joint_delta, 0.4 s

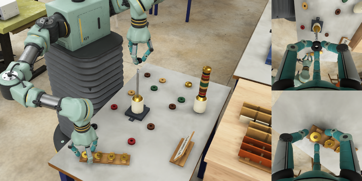R joints 76 60 -84 86 -128 101 139, 508 -432 21, 0 0 -100, 82 58 0, 52, tips 0 -34 147, 29 17 147, -29 17 147. L joints 115 -4 -90 65 -108 121 79, 490 -93 302, 0 0 -100, 64 77 0, 27, tips 0 21 146, 19 -11 146, -18 -10 146. Torso joints 294. Base. Camera 1112 -852 888, -51 61 -61, 76 65 1

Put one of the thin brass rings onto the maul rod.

Rt500500500i500500500m500500500 L466511502541488470542485t500490496i487507494m513508494
